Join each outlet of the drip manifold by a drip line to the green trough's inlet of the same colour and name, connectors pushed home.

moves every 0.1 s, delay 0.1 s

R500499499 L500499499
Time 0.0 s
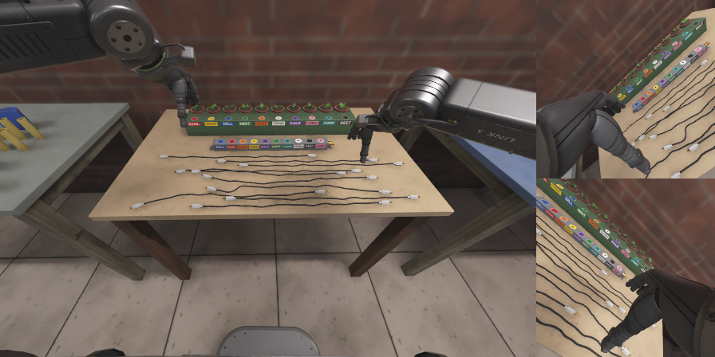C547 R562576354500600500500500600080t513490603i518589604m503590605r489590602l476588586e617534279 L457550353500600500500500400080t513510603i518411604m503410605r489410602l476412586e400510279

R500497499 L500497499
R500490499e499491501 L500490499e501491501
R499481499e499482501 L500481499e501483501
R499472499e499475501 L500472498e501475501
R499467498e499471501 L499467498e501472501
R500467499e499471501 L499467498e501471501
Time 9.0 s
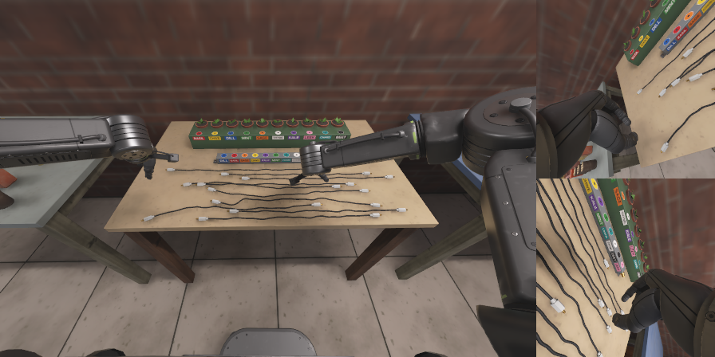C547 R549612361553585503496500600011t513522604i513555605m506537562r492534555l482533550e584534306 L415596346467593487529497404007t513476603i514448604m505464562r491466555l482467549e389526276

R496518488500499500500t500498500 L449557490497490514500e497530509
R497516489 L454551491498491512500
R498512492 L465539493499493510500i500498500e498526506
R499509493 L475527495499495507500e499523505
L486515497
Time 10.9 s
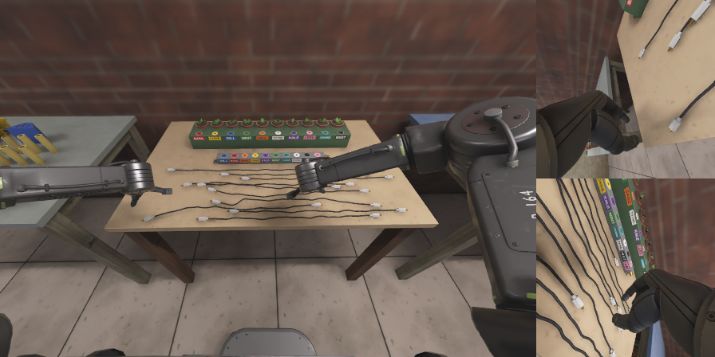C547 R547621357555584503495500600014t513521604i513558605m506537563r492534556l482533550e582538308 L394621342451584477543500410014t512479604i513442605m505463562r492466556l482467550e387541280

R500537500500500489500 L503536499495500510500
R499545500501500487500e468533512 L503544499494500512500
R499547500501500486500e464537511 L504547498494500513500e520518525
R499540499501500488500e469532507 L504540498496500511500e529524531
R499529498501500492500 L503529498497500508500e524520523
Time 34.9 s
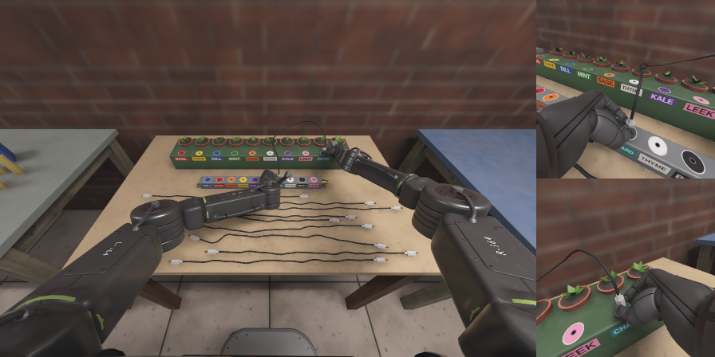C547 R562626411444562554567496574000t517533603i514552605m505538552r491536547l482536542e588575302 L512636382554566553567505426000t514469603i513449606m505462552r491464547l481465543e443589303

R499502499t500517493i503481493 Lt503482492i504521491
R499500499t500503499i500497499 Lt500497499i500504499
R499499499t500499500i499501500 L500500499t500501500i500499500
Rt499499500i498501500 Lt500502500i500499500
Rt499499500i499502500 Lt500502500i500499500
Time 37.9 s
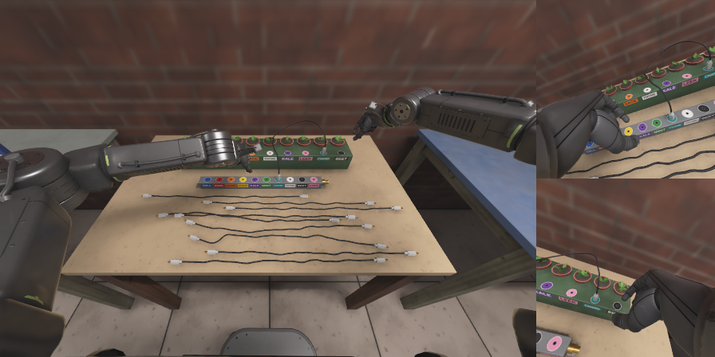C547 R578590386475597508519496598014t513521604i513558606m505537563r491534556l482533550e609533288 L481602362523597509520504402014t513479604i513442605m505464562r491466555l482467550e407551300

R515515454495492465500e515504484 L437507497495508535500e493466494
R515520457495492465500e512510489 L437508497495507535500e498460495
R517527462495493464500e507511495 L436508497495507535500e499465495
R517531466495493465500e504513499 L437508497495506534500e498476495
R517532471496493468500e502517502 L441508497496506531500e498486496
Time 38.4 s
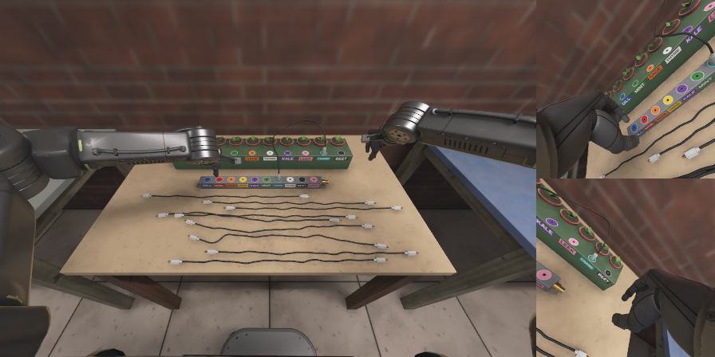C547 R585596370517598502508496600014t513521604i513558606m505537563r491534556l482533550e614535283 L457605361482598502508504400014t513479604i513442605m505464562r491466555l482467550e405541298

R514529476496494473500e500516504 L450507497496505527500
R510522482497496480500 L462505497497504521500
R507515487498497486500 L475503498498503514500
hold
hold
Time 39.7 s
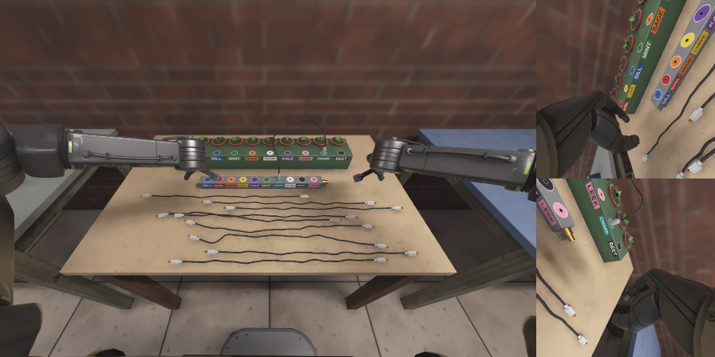C547 R592608361553585500499500600014t513521604i513558606m505537563r491534556l482533550e615540283 L436608360447585500500500400014t513479604i513442605m505464562r491466555l482467550e403537296

hold
hold
B498499500
B491497500
B479493500
B467488500
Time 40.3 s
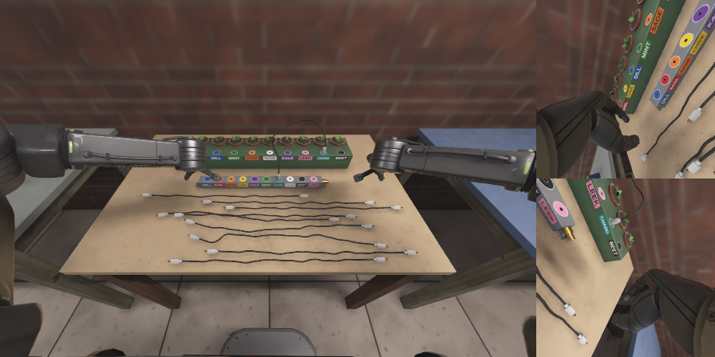C547 R592608360553585500499501600014t513521604i513558606m505537563r491534556l482533550e616540280 L436608359447585500500499400014t513479604i513442605m505464562r491466555l482467550e404536293

B457484499
B449482499
B443480499
B441479500
B441479500
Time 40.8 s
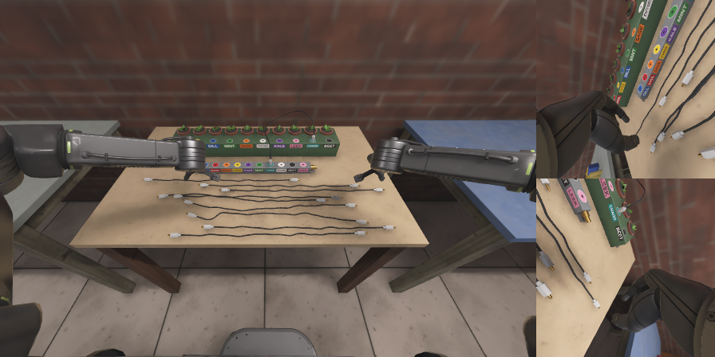C547 R592608360553585500499500600014t513521604i513558606m505537563r491534556l482533550e616540280 L436607360447585500500500400014t513479604i513442605m505464562r491466555l482467550e404537293

B444480499
B449482499
B457485499
B467488500
R498500501 B479492500
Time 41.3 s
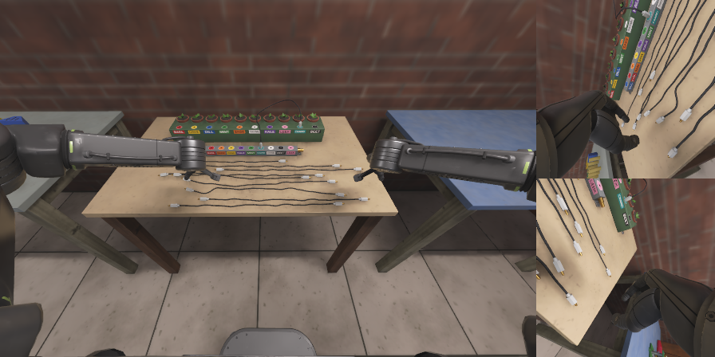C547 R592608361553585501499500600014t513521604i513558606m505537563r491534556l482533550e615541284 L436607361447585500500500400014t513479604i513442605m505464562r491466555l482467550e403537296

B491497500
hold
hold
hold
hold
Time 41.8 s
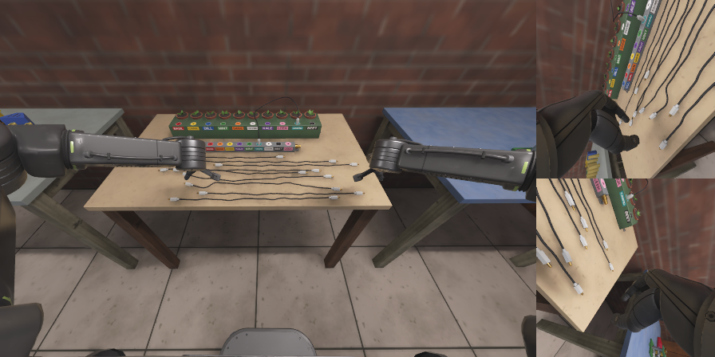C547 R592608361553585500499500600014t513521604i513558606m505537563r491534556l482533550e615540283 L436608361447585500500500400014t513479604i513442605m505464562r491466555l482467550e404537296

hold
hold
hold
hold
L500500499
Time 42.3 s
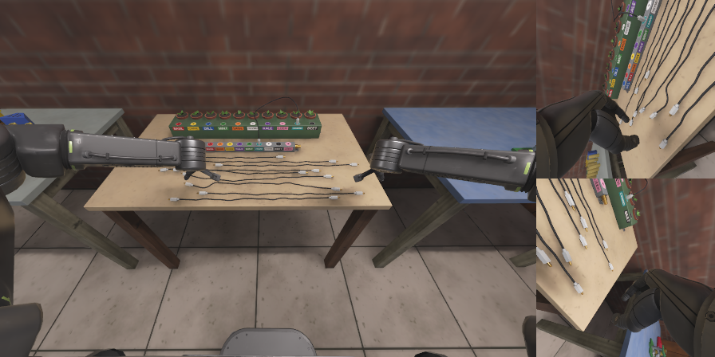C547 R592608361553585500499500600014t513521604i513558606m505537563r491534556l482533550e615540284 L436607360447585500500500400014t513479604i513442605m505464562r491466555l482467550e403537296

hold
L500499498
hold
hold
R499505501500500499500 L500505501500500501500
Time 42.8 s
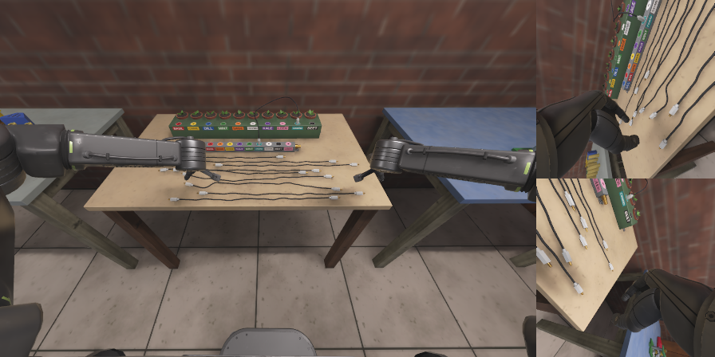C547 R592608361553585500499500600014t513521604i513558606m505537563r491534556l482533550e615540283 L436608360447585500500500400014t513479604i513442605m505464562r491466555l482467550e403537296

R499513503500500497500 L500513503500500503500
R499526508500500494500 L501527507500500505500
R499539512500500492500 L501540512500500508500
R499550516500500490500 L502551515500500510500e530530522
R499556517500500489500 L502556517501500511500e537535524
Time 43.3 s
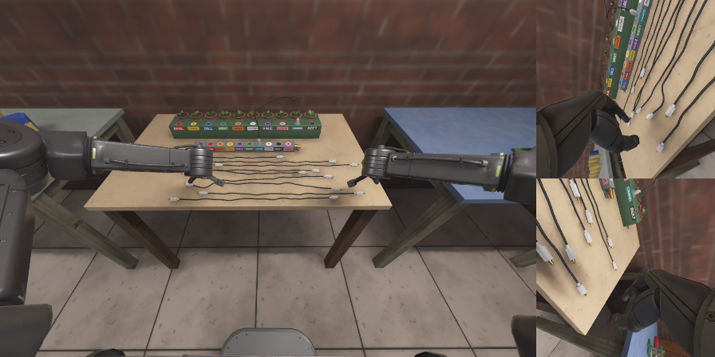C547 R592616364558581500500500600014t513521604i513558606m505537563r491534556l482533550e612543288 L436616363442581499500499400014t513479604i513442605m505464562r491466555l482467550e407541300

R498556517501499489500 L502557516501500511500
R498554515501499489500e469540523 L502554515501500511500
R498543512501499491500 L501544511501500509500
R499532508501499493500 L501531508501501506500
R499518504 L501518504
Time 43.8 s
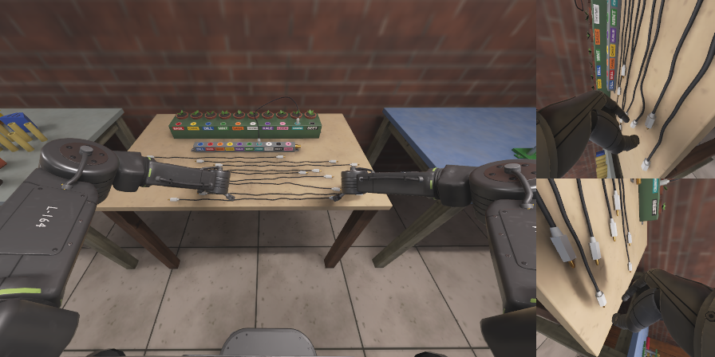C547 R592637370569572500499501600014t513521604i513558606m505537563r491534556l482533550e600557298 L437637369431572499501500400014t513479604i513442605m505464562r491466555l482467550e421555307

hold
R499502500 L500503499500500501500
R499500500500500500500
hold
hold
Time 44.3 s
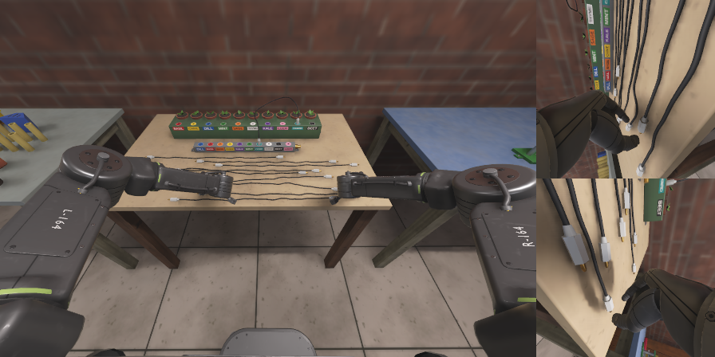C547 R592640371571571501499500600014t513521604i513558606m505537563r491534556l482533550e597561299 L437640370429571500500500400014t513479604i513442605m505464562r491466555l482467550e424559308

R500505499 L499505501
R500510499500501500500 L499511502
R500513499 L499514502
R500513499 L499513501
R500511499 L499511499
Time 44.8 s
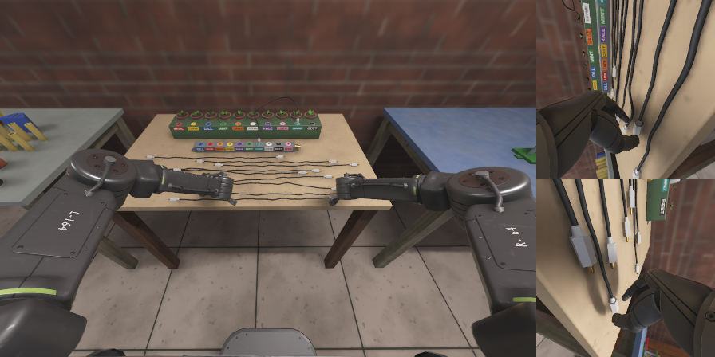C547 R592644371571571500500500600014t513521604i513558606m505537563r491534556l482533550e595563300 L437644371429571499500500400014t513479604i513442605m505464562r491466555l482467550e426562308

R500509499 L500508499
L500505498
R500503499 L500503499
hold
hold
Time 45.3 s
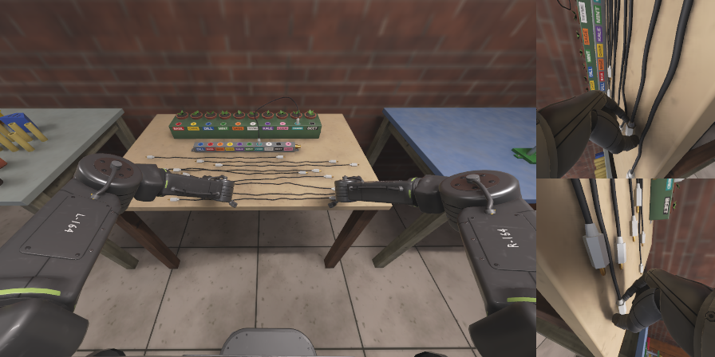C547 R592646371571571500500500600014t513521604i513558606m505537563r491534556l482533550e595565300 L437647371429571500500500400014t513479604i513442605m505464562r491466555l482467550e426564308

hold
R500501499t500505500i500494500 Lt500495500i500505500
L499501499
R500500499i501493500 L499500499t500495500i500505500
Rt500504500i501491499 L500499499t501495500i501506500
Rt500504500i501490499 Li501507500
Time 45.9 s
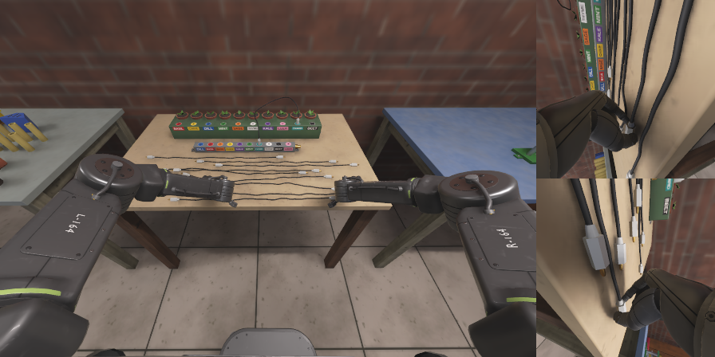C547 R592647372571571500500500600008t512525604i512556606m505537563r491534556l482533550e594565300 L437647371429571500500500400008t512475605i512445606m505464562r491466555l482467550e427564308

Rt500504500i501491499l501500500 L500500499t500495500i501508500
Rt500503499i501492498 Lt500496499i501507498
Rt502513496i503483494m500500498r500500498l501501498 Lt502487495i503515494m500500498r500500498l500500499
Rt503522491i505476489m500500497l501500498 Lt503478491i505523489m500500497l500500498
Rt503525489i505474487r500500497l500500498 Lt503475489i505525488r500500498
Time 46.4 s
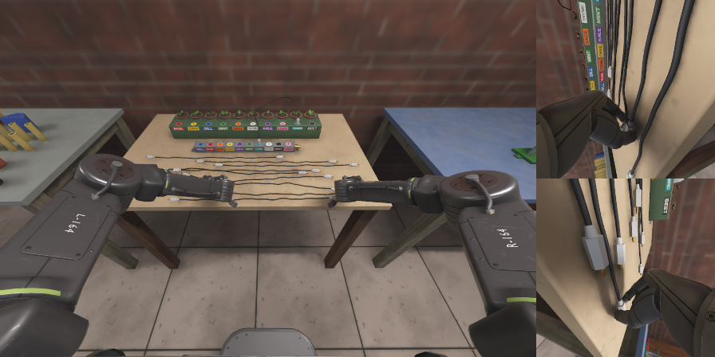C547 R592646371571571500500500600004t512527605i513551606m505537562r491534555l482533550e594565300 L437647371429571500500500400003t512472605i513449606m505463562r491466555l482467550e427564308

Rt503525489i505474487m500500497l500500498 Lm500500497r500500498l501500498
Rr500500498 Lr500500498l501499498
R500500498m500500497r500500498l501500498 Lm500500497r500500498
R499496498r500500498 L500496499r500500498l500500498
R498490498 L502490499e501492502
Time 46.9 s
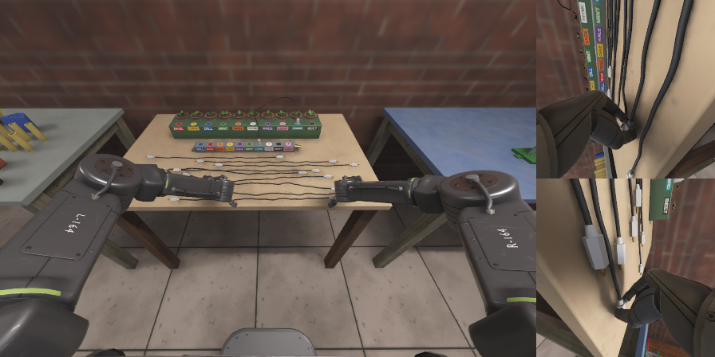C547 R592646371571571500500500600001t513529604i513549606m505537557r492534551l483533546e595565300 L437647371429571500500500400001t513471604i513451605m506463557r491466551l482466546e427564308

R496478499501501502500m500500498r500500498l500500498 L505478500501499498500t502479491i504520491m500500498r500500498l500500498e498484502
R492467500502502504500t502518493i503481492m500500498 L509466501502497496500t501486495i502513495m500500498r500499498e496479502
R487456501503506509500t501511497i502488496m500500498r500501498 L515455503503494491500t501489496i502511496m500500498r500499498l500499498e494473501
R483449503504509514500t501511496m500500498r500501498l500501499 L521449505505491486500m500499498r500499498
R478446505506514520500m500500498e508473497 L528446509506487480500
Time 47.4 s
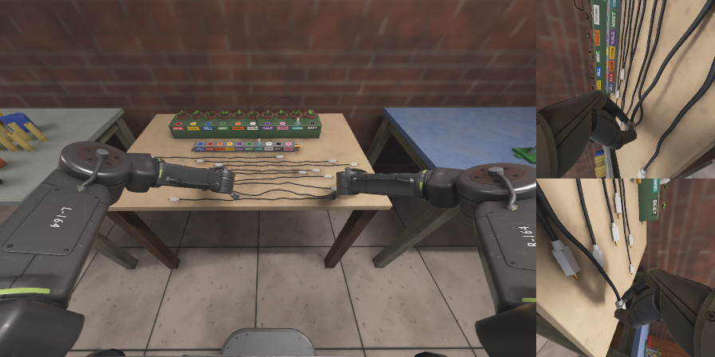C547 R589636371566575499503498600003t513528604i514549606m505537555r492534549l482533544e597560299 L440636372433575499504502400002t513472604i513450605m506463554r492465548l482466543e425557309

R476446506508517524500t502515495i501485494m500501498r500501499 L533446511507484475500r500499499l500499499
R474446506509519527500t502513496i501487495l500501499 L536446513508482472500e506469501
R474447506509519528500t502514496i502486495 L537447513509481471500e511464502
R472449506510518529500t501513496i502488496r499501499 L539448513510482471500e512468502
R472451506511517530500 L541451513511483470500e508477500
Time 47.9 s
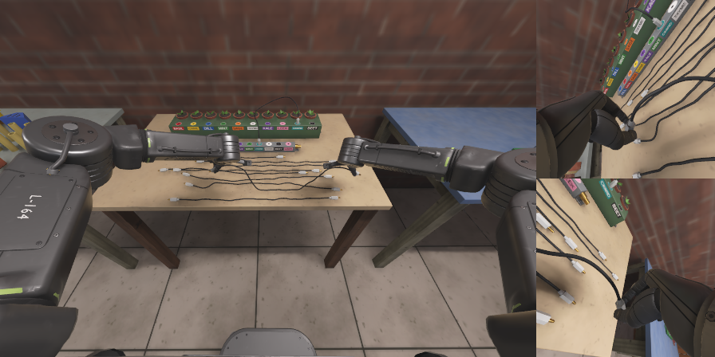C547 R578614374533594497530493595003t513528605i513549606m505538552r492536547l482535543e602549297 L456614377467594497530507405003t513472604i513450605m506462553r492464547l482465542e425543309

R469455506513515530500 L543455514513486469500e505486500
R467459506515512530500 L545459514514488469500
R466462506516510531500 L546462515516490469500t501486495i502514495
R466464506517509531500 L548465514517490469500t502484494i503516494
R465466506517509531500t501515495i503485495e506502495 L548466514517491469500t502481493i503518493
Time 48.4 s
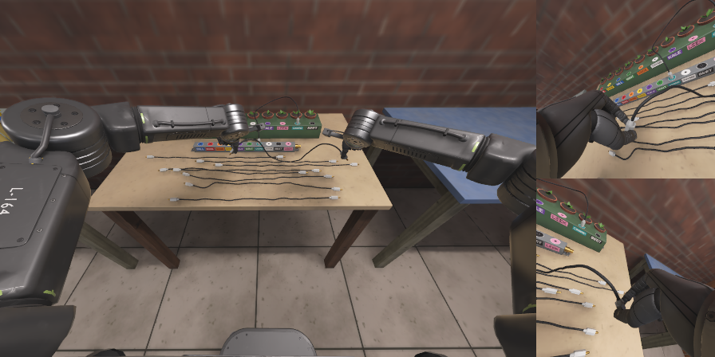C547 R565599377497599511548492587003t513528605i513549606m505538552r491536547l482535543e605547295 L474599383504599511548508413003t513472604i513450605m506462553r492464547l482465542e427539309

R464467506518509531500t501518493i503483493e505503496 L549467514517491469500t502479491i504520491
R464468506518509531500t500515495i502485495e504505497 L549467515518492468500t502477490i504522490
R464468506518508531500t501514495i502487495e502507499 L549469514518492469500t502476490i505524489
R466471505517508529500e500508501 L546471513517492471500
R470474504515507526500t501516494i503484493 L541474512515493474500
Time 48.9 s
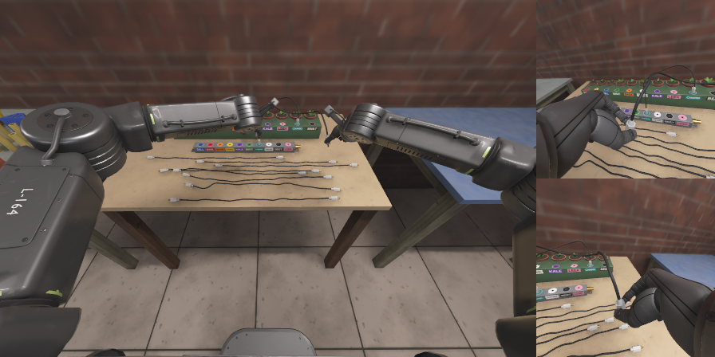C547 R550587381460584536561495579003t514528604i514549606m505538552r491536547l482535543e607549293 L494586391540584536561505421002t513471604i513450605m506462553r492464547l482465542e430541310

R476479503512505520500t501518493i503481492 L532479509511494479500
R483485502508503514500t501520492i503479491 L522485506508496485500
R490491501505502508500t501518493i504482493 L512491503
Rt500512496i502488496 Lt501480492i504521491
Ri497487495 Lt500487496i502514495r500499499
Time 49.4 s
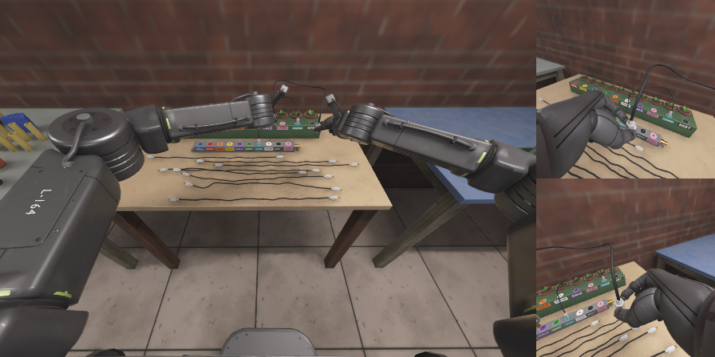C547 R542579383445567549567500575001t512529604i522548606m505538552r491536547l482535543e606551293 L506579395555568549567499426002t513471604i513450605m506462553r492464547l482465542e436544312

Rt504511497i493487495 Lt500490497i502511496
Rt505511496i499487495
hold
Lt500488496
hold
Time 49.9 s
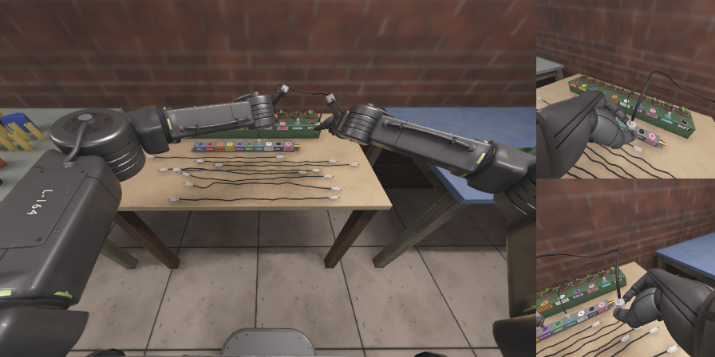C547 R541579383445567550567500574003t515528604i513549606m505538552r491536547l482535543e606551293 L506579395555567550567500426003t513472604i513450605m506462553r492463546l482465542e436544312

Rt499512496i502489496 L498499498
hold
hold
hold
hold
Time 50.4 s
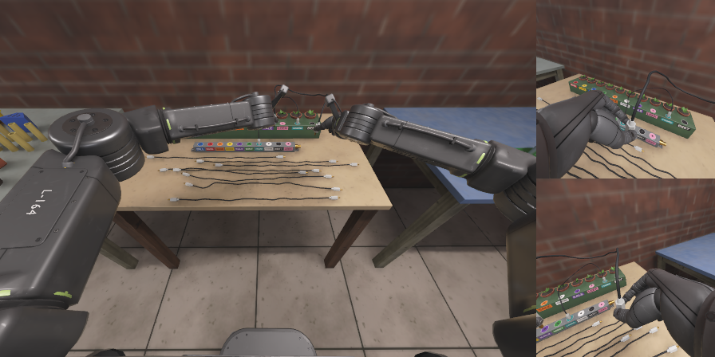C547 R541579383445567550567500574003t515528604i513549606m505538552r491536547l482535543e606551293 L506579395555567550567500426003t513472604i513450605m506462553r492463546l482465542e436544312

B501500500
B505499500
B513497500
B522495501
Rt498512497i502488496 L500502502500500500500 B530493501
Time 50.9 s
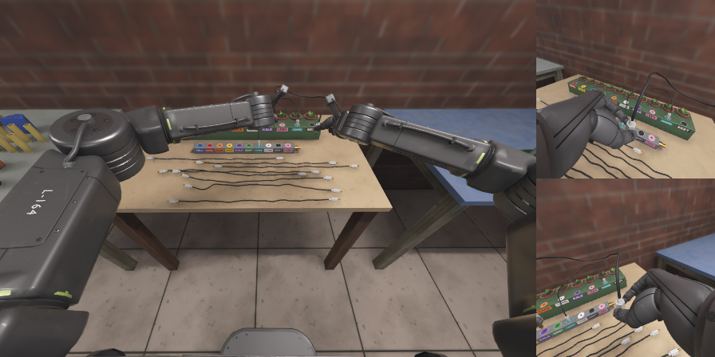C547 R541578384445567550567500574003t515528604i513549606m505538552r491536547l482535543e606551293 L506578395555567550567500426003t513472604i513450605m506462553r492463546l482465542e436544312

B536492501
B541491501
L499498498 B546490501
B549489501
B551488501
